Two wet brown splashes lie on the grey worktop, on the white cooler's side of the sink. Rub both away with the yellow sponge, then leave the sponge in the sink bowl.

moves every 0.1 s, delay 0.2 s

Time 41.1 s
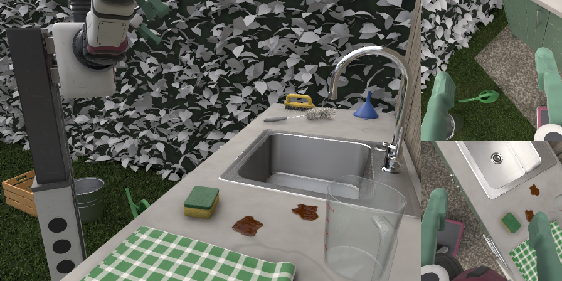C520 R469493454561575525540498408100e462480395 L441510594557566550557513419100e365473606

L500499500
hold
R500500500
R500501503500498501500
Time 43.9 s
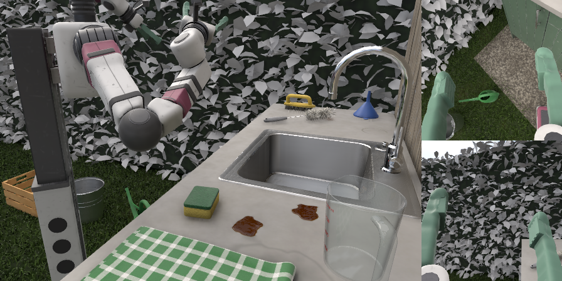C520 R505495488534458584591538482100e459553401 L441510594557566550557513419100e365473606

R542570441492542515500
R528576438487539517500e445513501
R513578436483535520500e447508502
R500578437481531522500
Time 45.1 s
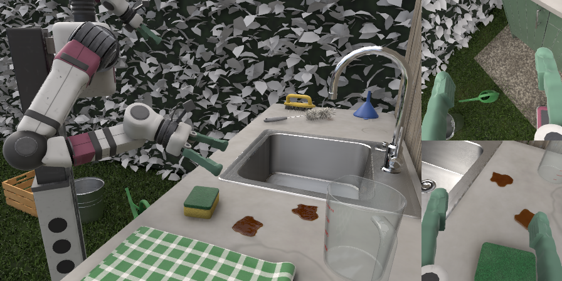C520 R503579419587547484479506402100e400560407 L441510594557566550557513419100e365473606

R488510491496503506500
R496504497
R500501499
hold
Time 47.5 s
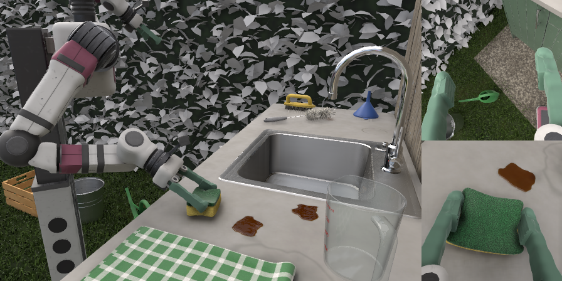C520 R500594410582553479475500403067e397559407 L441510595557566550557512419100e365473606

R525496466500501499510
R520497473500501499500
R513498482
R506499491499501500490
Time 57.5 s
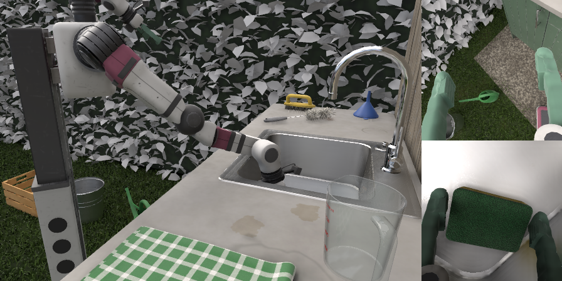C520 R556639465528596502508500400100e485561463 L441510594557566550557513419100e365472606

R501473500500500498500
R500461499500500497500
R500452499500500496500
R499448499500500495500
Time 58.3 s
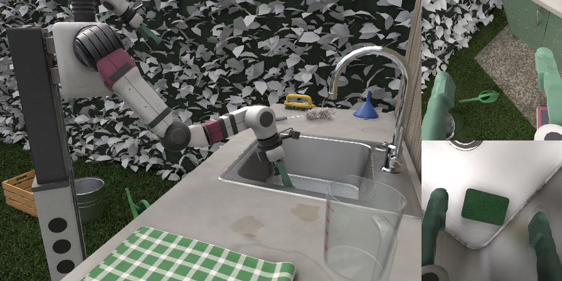C520 R555606465540591503508500400100e474570452 L441510595557566550557513419100e365472606

R490463499501500485500
R492472499501500488500
R495482500501500492500
R498492500501500496500
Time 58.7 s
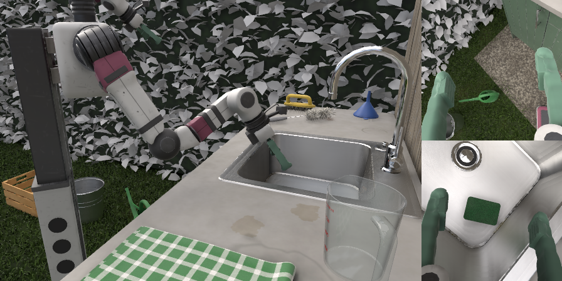C520 R551590464559580504508500400100e467574449 L441510594557566550557513419100e365472606

R500498500
hold
hold
hold
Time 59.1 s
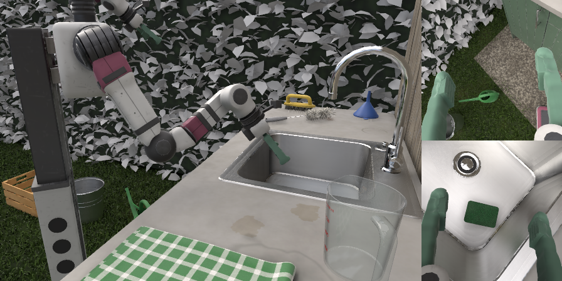C520 R551588464561579505508500400100e466575449 L441510594557566550557513419100e365473606

hold
hold
hold
hold
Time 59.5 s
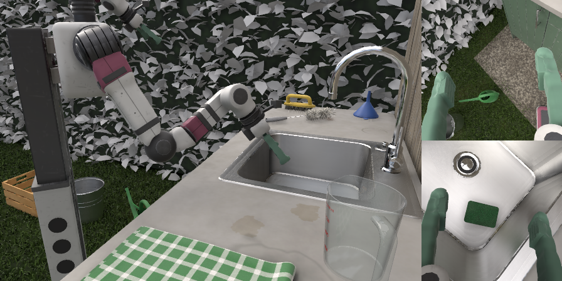C520 R551588464561579505508500400100e466575449 L441510594557566550557513419100e365473606

hold
hold
hold
hold
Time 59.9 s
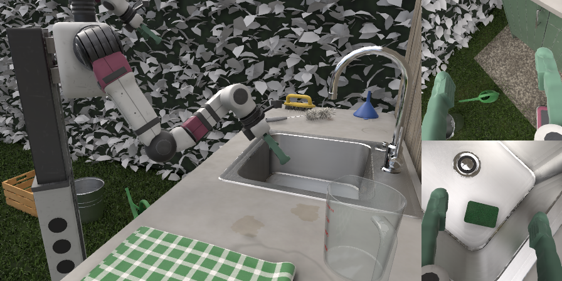C520 R551588464561579505508500400100e466575449 L441510594557566550557513419100e365473606

hold
hold
hold
hold
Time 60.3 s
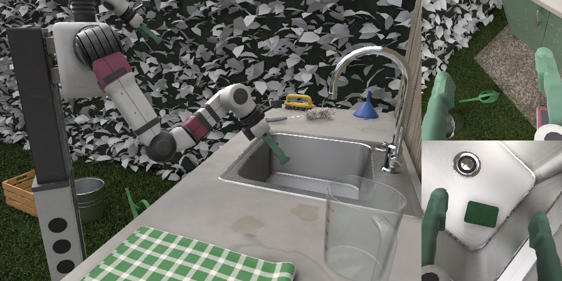C520 R551588464561579505508500400100e466575449 L441510594557566550557513419100e365473606

hold
hold
hold
hold
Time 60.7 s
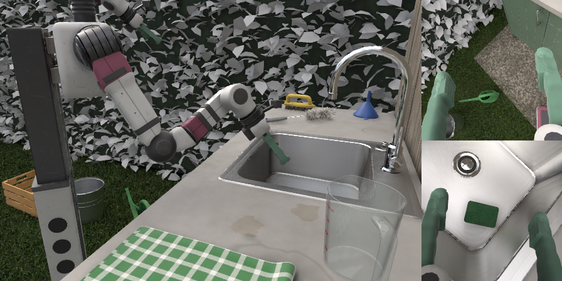C520 R551588464561579505508500400100e466575449 L441510594557566550557513419100e365473606

done
